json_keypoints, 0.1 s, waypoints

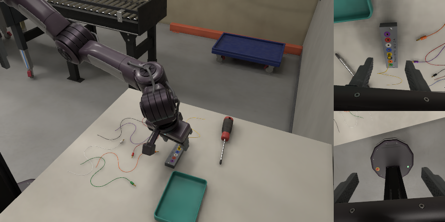R 307 11 316, 0 0 -100, 0 -100 0, 110. L 645 292 65, 0 42 -91, -100 1 0, 55. Camera 918 -193 624, -42 66 -63, 84 55 2
{"right": {"points": [307.5, 11.0, 435.6, 307.3, 75.7, 315.5, 307.3, -54.3, 315.8]}, "left": {"points": [644.2, 241.3, 174.3, 607.0, 292.0, 65.3, 682.4, 291.5, 65.4]}}

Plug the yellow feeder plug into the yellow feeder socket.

{"right": {"points": [307.5, 10.9, 435.6, 307.4, 75.7, 315.5, 307.4, -54.3, 315.7]}, "left": {"points": [643.3, 229.3, 214.7, 605.8, 278.9, 105.4, 681.2, 278.7, 105.4]}}
